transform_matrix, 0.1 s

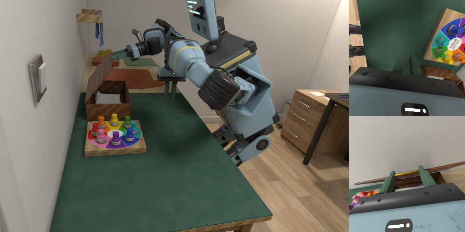R 619 -73 267, 95 7 -30, 8 -100 0, 60. L 380 207 178, 0 0 -100, 100 7 0, 15. Base. Camera 573 1119 551, -21 -87 -44, -98 19 11
right matrix: 0.300 0.079 0.951 0.619 0.025 -0.997 0.075 -0.073 0.954 0.001 -0.301 0.267; gripper: 0.060
left matrix: -0.073 0.997 -0.004 0.380 0.997 0.073 0.000 0.207 0.001 -0.004 -1.000 0.178; gripper: 0.015
base: 0.000 0.000 0.000

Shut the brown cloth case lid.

right matrix: 0.310 0.080 0.947 0.606 0.031 -0.997 0.074 -0.074 0.950 0.007 -0.312 0.258; gripper: 0.054
left matrix: -0.073 0.997 -0.004 0.379 0.997 0.073 0.001 0.206 0.001 -0.004 -1.000 0.179
